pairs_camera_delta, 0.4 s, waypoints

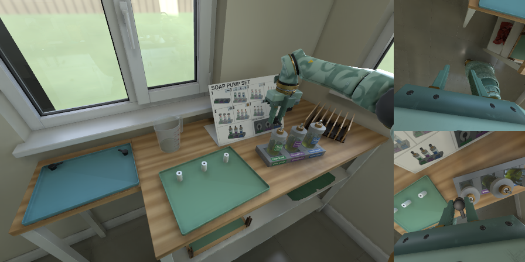R 310 -46 645, 0 80 60, 98 -11 15, 24. L -496 240 225, -1 80 60, 91 -24 33, 46. Base. Head -24 37. Camera 553, 0 -80 -60

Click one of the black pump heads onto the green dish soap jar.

R: position x=-1 y=+0 z=-1 rotation rx=+0.0 ry=+0.1 rz=-0.2 grip=-24 | L: position x=-1 y=+1 z=+0 rotation rx=+0.1 ry=+0.1 rz=-0.1 | base forward=+0 left=+0 turn_left=-0.1 | head pan=+0.1 tilt=+0.0
